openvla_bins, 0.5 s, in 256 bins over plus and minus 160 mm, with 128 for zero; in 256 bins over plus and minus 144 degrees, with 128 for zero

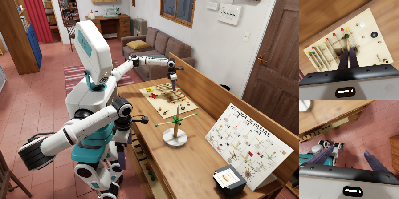R -104 242 816, -1 83 56, -10 56 -82, 128. L 214 -94 1600, 16 77 62, 9 62 -78, 9. Base. Camera 949, 1 -83 -56

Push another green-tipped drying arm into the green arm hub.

128 128 128 128 128 128 255 153 146 23 130 139 136 0 128 128 128
